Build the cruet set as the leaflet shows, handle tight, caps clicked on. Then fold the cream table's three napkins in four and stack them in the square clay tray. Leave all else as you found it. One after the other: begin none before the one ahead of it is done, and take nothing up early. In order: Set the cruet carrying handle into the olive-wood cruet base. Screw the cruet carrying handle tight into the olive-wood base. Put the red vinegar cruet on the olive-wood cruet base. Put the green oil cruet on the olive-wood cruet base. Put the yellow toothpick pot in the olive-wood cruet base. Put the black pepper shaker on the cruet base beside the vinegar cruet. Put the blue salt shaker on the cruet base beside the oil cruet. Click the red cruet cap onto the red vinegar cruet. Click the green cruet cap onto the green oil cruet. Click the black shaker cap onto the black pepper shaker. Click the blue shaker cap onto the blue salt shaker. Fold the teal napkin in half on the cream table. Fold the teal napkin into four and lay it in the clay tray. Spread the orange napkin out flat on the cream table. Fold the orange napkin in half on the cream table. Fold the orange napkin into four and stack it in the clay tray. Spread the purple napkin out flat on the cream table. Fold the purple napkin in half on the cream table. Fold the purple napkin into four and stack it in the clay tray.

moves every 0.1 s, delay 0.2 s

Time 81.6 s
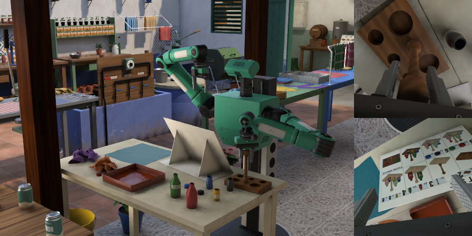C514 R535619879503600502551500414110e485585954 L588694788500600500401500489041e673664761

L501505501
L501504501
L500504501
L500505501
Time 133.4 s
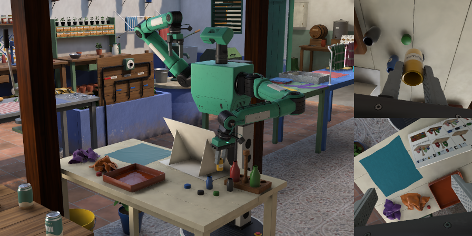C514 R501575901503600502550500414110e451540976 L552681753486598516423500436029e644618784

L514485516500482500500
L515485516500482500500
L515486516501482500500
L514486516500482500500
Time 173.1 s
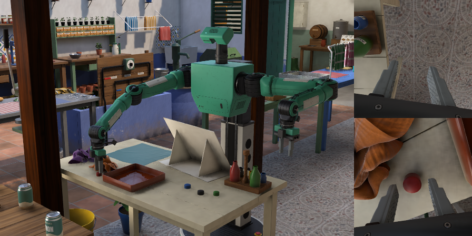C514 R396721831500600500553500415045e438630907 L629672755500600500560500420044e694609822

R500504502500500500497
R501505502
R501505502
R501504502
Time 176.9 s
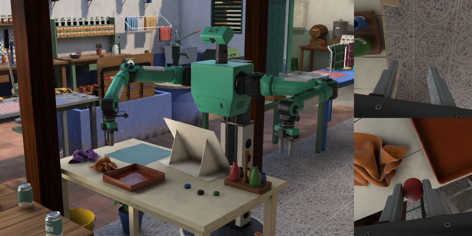C514 R414682833500600500553500415028e429598921 L629672755500600500560500420044e694608822

R525462502
R523465502
R520468502
R515475502
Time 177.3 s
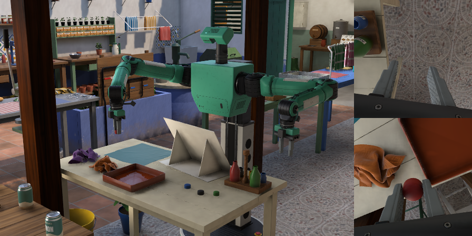C514 R425666833500600500553500415028e430588924 L629672755500600500560500420044e694609822

R511483502
R506491502
hold
hold
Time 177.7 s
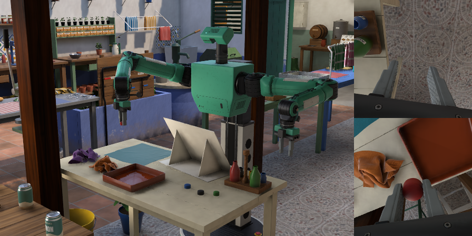C514 R431655833500600500553500415028e431582925 L629672755500600500560500420044e694609822

hold
hold
B500500501
B500500510
B500500526
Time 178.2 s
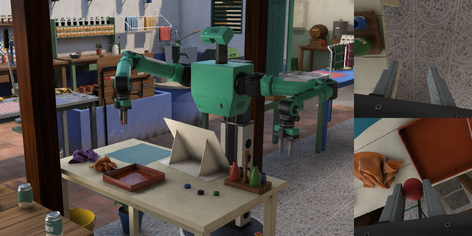C514 R432655833500600500553500415028e431582925 L629672755500600500560500420044e694609822

B500500543
B500500556
B500500565
B500500567
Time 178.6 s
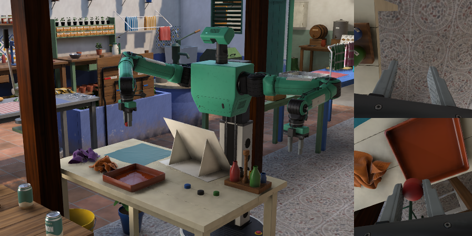C514 R441655821500600500561500421028e432582916 L645672760500600500567500426044e701609831

B500500562
B500500551
B500500535
B500500517
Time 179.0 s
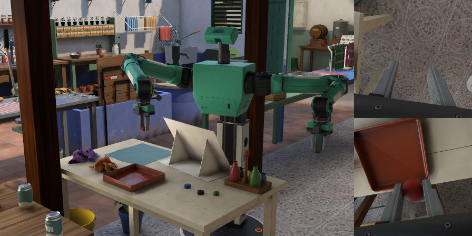C514 R464655798500600500574500433028e438582889 L676672776500600500580500439044e718609855

hold
hold
hold
hold
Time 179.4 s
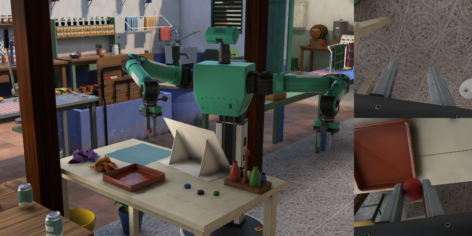C514 R470655793500600500577500436028e441582880 L683672780500600500582500443044e723609864

R509499501500503500500
R519499500500506500500
R530499499500509500500
R539499499500512500500
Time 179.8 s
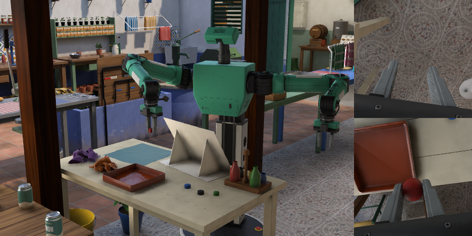C514 R473655793500600500575500434028e442582880 L683672780500600500582500443044e723609865

R545499499500514500500
R547499499500514500500e523492482
R547499499499514500500e526491481
R548499499499515500500
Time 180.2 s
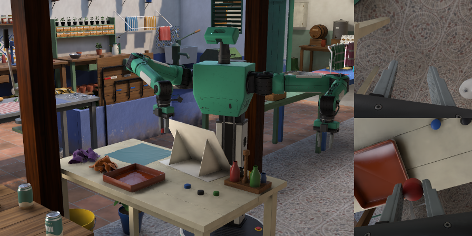C514 R489655792500600500563500422028e448580875 L683672780500600500582500443044e723609864

R548499499500515500500
R548498498500515500500
R548498498500515500500
R548499498499515500500e533495482
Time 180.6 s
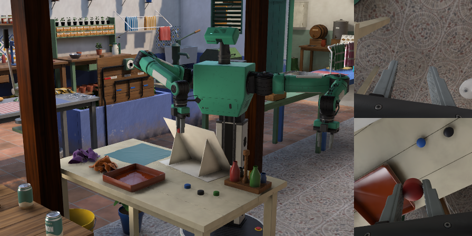C514 R510655791500600500545500411028e458576868 L683672780500600500582500443044e723609864

R548499498499515499500e534495483
R547500499500514499500
R547502501500512500500
R547504502500510500500
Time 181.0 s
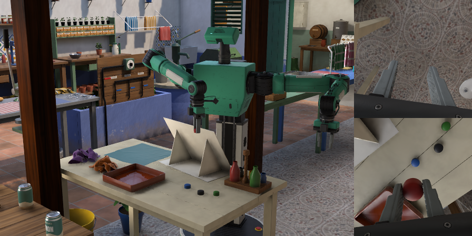C514 R530655790500600500524500403028e472574861 L683672780500600500582500443044e723609864

R547506504
R547509506
R546511508e535506488
R545513507
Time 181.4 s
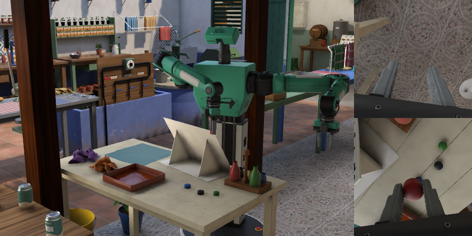C514 R550657791500600500513500401028e485575855 L683672780500600500582500443044e723609864

R541519508
R536527509
R526532508
R517533506e515524491
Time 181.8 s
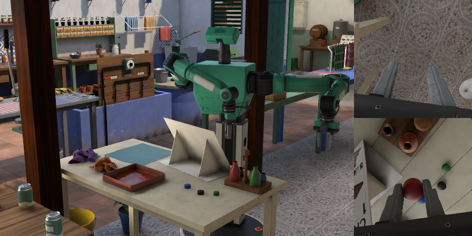C514 R568664794500600500513500401028e499578851 L683672780500600500582500443044e723609864

R510526506e506526492
R507518505e504521494
R503508503e503511497
R501502502e504505498
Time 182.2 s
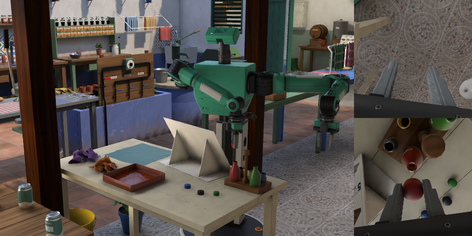C514 R575677796500600500513500401028e505587847 L683672780500600500582500443044e723609864

Re502502499
hold
R499500501
R499503501
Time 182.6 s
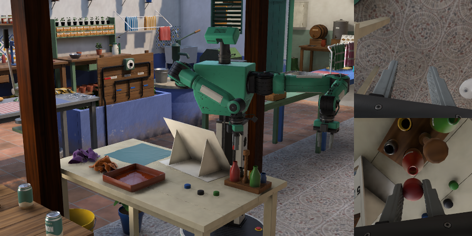C514 R576678796500600500513500401028e505589847 L683672780500600500582500443044e723609864

R500506502
R500510502
R501514502e503517496
R501517502e499523496
